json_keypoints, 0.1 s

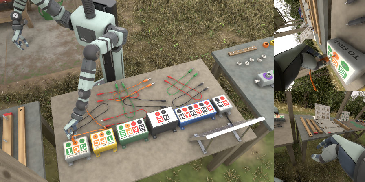R 350 -371 253, 6 54 -84, 99 -11 0, 14, tips 12 21 105, 13 58 105, 5 36 63, -9 34 56. L 717 242 108, 56 51 -65, -68 73 -2, 2, tips 14 -29 104, 13 -49 105, 6 -38 53, -9 -36 47. Base. Camera 993 780 1238, -53 -25 -81, -43 90 0
{"right": {"points": [342.8, -435.0, 353.7, 333.3, -368.6, 252.8, 366.7, -372.4, 252.7], "thumb": [12.3, 20.8, 104.7], "index": [13.2, 57.5, 105.3], "middle": [5.0, 36.5, 62.7], "ring": [-8.6, 33.6, 55.8]}, "left": {"points": [649.1, 180.6, 186.1, 709.4, 249.5, 107.7, 724.3, 233.6, 108.2], "thumb": [14.0, -29.1, 104.1], "index": [13.2, -49.4, 105.1], "middle": [5.7, -37.8, 52.8], "ring": [-8.8, -36.0, 46.8]}, "base": [0.0, 0.0, 0.000]}

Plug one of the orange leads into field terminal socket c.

{"right": {"points": [343.5, -434.5, 353.8, 333.7, -368.1, 252.9, 367.3, -372.0, 252.7], "thumb": [12.1, 20.8, 104.7], "index": [13.0, 57.9, 105.3], "middle": [5.0, 36.4, 63.2], "ring": [-8.6, 34.3, 55.3]}, "left": {"points": [649.4, 181.4, 183.1, 709.8, 249.5, 104.3, 723.5, 234.9, 104.7], "thumb": [17.0, -52.5, 94.1], "index": [18.1, -26.4, 94.2], "ring": [-8.7, -36.1, 46.7]}, "base": [-0.1, 0.1, 0.000]}
